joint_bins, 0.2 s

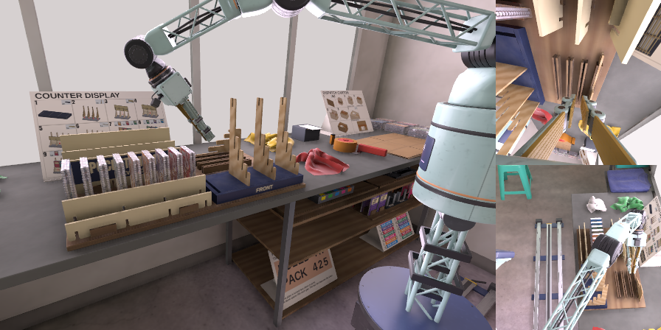R joints -27 76 42 -16 96 -32, 872 324 129, -36 -48 -80, 86 -50 -8, 15. Torso joints 251. Base. Camera 306 1095 354, 42 -84 -34, -89 -46 4

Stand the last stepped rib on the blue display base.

129 143 103 113 148 127 22 128 128 128 128
